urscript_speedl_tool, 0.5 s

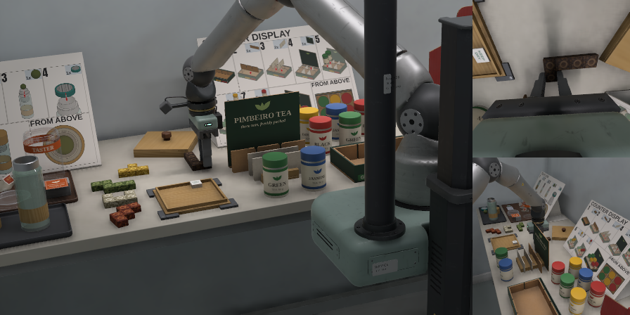R -115 668 1805, 0 100 0, -27 0 96, 23. Camera 692, -2 35 94, 100 6 0

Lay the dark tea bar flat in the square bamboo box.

speedl(in_tool([0.113, -0.102, -0.070, 0.00, 0.00, 0.00]), a=5)
rq_move(224)
